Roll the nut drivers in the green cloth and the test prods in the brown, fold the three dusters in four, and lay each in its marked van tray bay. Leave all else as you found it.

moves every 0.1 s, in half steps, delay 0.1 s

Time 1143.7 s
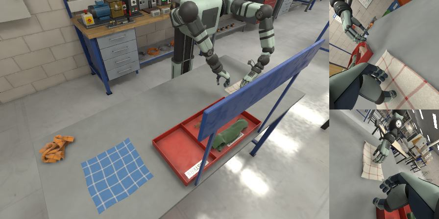C545 R593663474500600500599500489026t513520604i518559605m504558606r490559602e528557471 L642684494500600500580500560035t512485604i518436605m504437605r489436602e650579539

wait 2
L501500502
L501504502
L499506503
L499506503
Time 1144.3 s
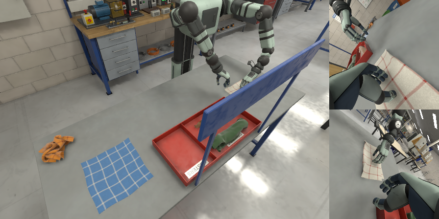C545 R593663474500600500599500489026t513520604i518559605m504558606r490559602e528557471 L642685494500600500580499560035t512485604i518436605m504437605r489436602e650580539

L499506503
L499508503
R500500500 Lm499499500
hold
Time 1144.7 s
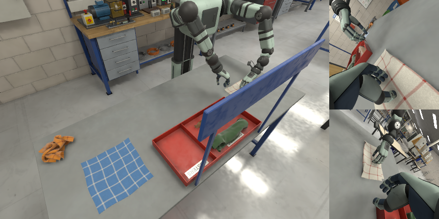C545 R592663474500600500599500489026t513520604i518559605m504558606r490559602e528557470 L642685493500600500580500560036t513485604i518437605m504437605r489436602e650581539

L501506504i500499500
Lm500499501
hold
Li500499500
hold
Lt500500501
hold
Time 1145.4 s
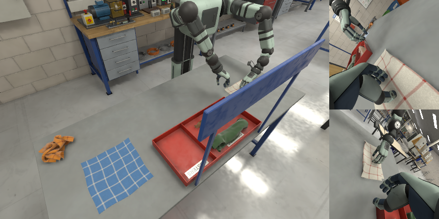C545 R593663474500600500599500489026t513520604i518559605m504558606r490559602e528558470 L642685493500600500580500560036t513485605i518437605m503437605r489436602e650581539

Lt500497500i500503500m500503500r500504500
Lt500495500i500504500m500505500r500505500
L499506504t500494500i500504500m500505500r500505500
Li500504500m500505500r500505500
Lt500494500i500504500m500505500r500505500
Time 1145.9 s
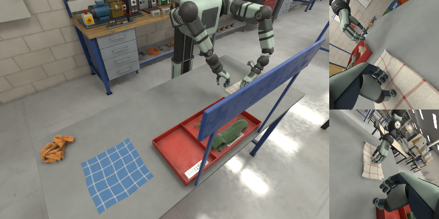C545 R593663474500600500599500489026t513520604i518559605m504558606r490559602e528558470 L642685494501600500580499560029t513483605i518440605m503441605r489441602e650580539

Lt500494499i500504500m500505500r500505500
L499504503t500494499i500504500m500505500r500505500
Lt500494500i500504500m500505500r500505500
L499506503i500504500m500505500r500505500
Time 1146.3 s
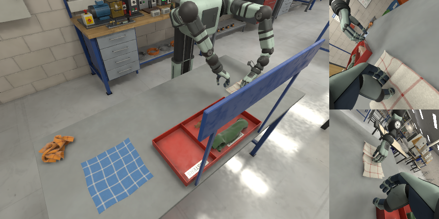C545 R593663474500600500599500489026t513520604i518559605m504558606r490559602e528558470 L642685493501600500580499560019t513478604i518445605m503447605r489447602e650580538

L499506504t500496500i500504500m500505500r500505500
Lt500494500i500504500m500505500r500505500
L499506504t500494500i500504500m500505500r500505500
Lt500494500i500504500m500505500r500505500
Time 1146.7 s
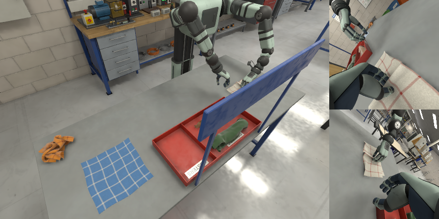C545 R593663474500600500599500489026t513520604i518559605m504558606r490559602e528557471 L642685494501600500580499560010t512474605i517450605m503452605r489453602e650580538

Li500504500m500505500r500506500
Lt500498499i500505500m500506500r500506500
Li500505500m500506499r500505500
L499506503i500505499m500506499
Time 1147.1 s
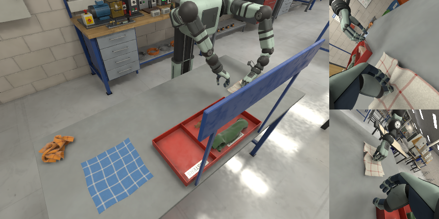C545 R593663474500600500599500489026t513520604i518559605m504558606r490559602e528557470 L642685493501600500580499560004t512473605i518454606m503457606r489460603e650580539

Li500506499
Li500505499
Lm500501500
Lt501491498m501503499
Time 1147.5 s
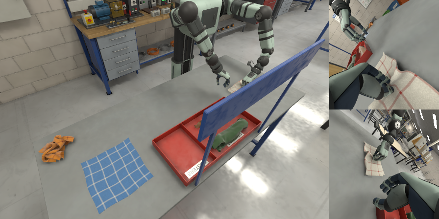C545 R592663474500600500599500489026t513520604i518559605m504558606r490559602e528557471 L642685493500600500580500560002t512475605i518459605m503461606r489462603e650580538

Lt502480493i499508496m501506497
Lt504470488i498514493m501509495
Lt504468486i498515492m501509495
L499506504
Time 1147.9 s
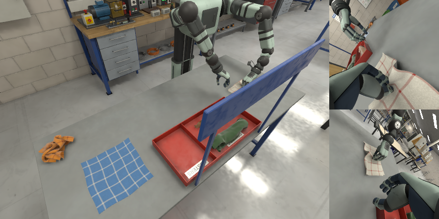C545 R593663474500600500599500489026t513520604i518559605m504558606r490559602e528557470 L642685493501600500580499560000t513472605i518459605m504461605r489462603e650580539

hold
hold
hold
Li498516492m501510495
hold
hold
L497506505
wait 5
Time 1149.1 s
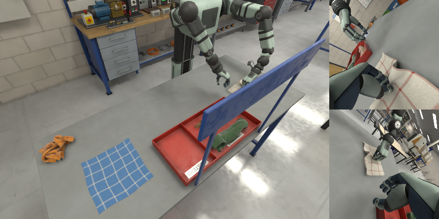C545 R593663474500600500599500489026t513520604i518559605m504558606r490559602e528557471 L642685493501600500580499560000t513472605i518459605m504461606r489462603e650580539

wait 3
L497498505
L497492505
L497486503
L499482503
L499480504
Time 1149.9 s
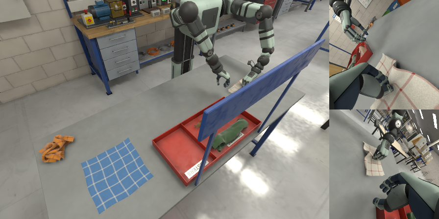C545 R593663474500600500599500489026t513520604i518559605m504558606r490559602e528557471 L642683494500600500580499560000t512472605i518459605m504460606r489462603e650578539

L499480504
L499482503
L499482503
L499482503
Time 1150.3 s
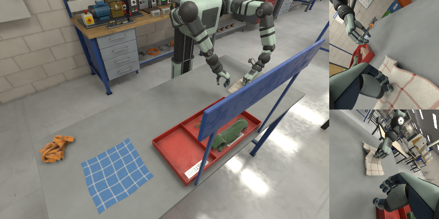C545 R593663474500600500599500489026t513520604i518559605m504558606r490559602e527557471 L642680494500600500580500560000t512472605i518459605m504460606r489462603e650574539

L499482503
L499488503
hold
hold
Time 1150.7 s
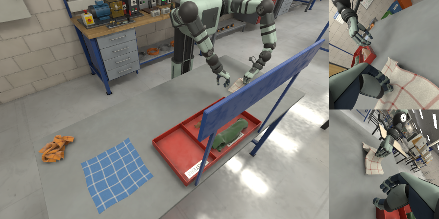C545 R593663474500600500599500489026t513520604i518559605m504558606r490559602e528557471 L642677494500600500580499560000t513471605i518459605m504460606r489462603e649572539

hold
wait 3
L501486502
L501474502
L501470502
